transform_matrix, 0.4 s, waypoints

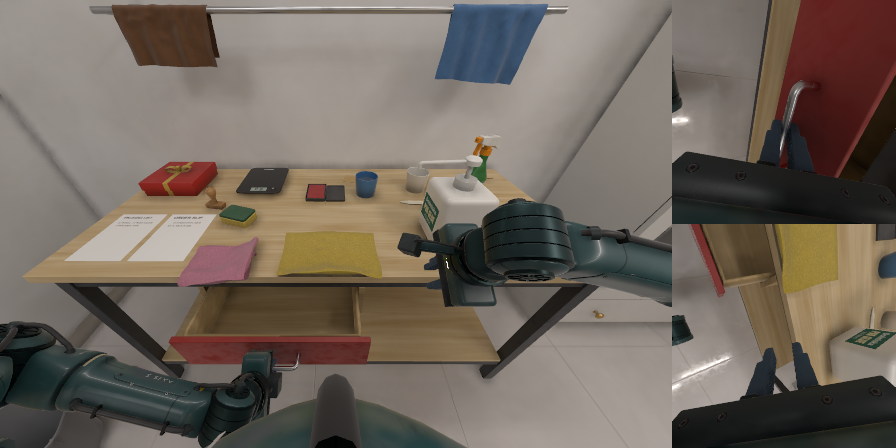R 379 -177 863, 50 1 -87, 87 0 50, 23. L 320 151 608, 59 -1 -81, 81 0 59, 10. Base. Head 0 38. Camera 116 0 1188, 79 0 -62, 0 -100 0
right matrix: -0.003 0.865 0.501 0.379 1.000 -0.002 0.009 -0.177 0.009 0.501 -0.865 0.863; gripper: 0.023
left matrix: 0.006 0.810 0.587 0.320 1.000 -0.003 -0.007 0.151 -0.004 0.587 -0.810 0.608; gripper: 0.010
base: 0.000 0.000 0.000
head: -0.001 0.663

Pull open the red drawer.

right matrix: -0.003 0.865 0.501 0.379 1.000 -0.002 0.009 -0.177 0.009 0.501 -0.865 0.864
left matrix: 0.016 0.825 0.565 0.308 1.000 -0.019 0.000 0.151 0.011 0.565 -0.825 0.608; gripper: 0.006
